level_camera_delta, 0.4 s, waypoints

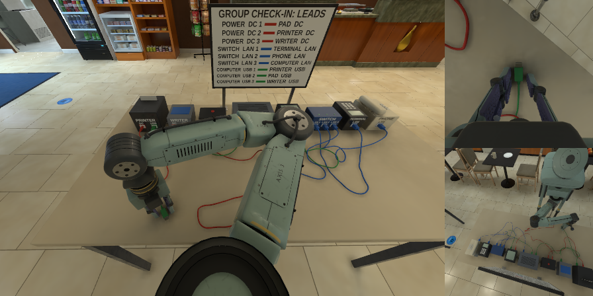R -183 475 203, 0 100 1, -83 0 -56, 30. Base. Head 0 46. Camera 1295, 0 72 70, 100 0 0

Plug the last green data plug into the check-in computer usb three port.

R499501500500500500470 B500500500 E501500
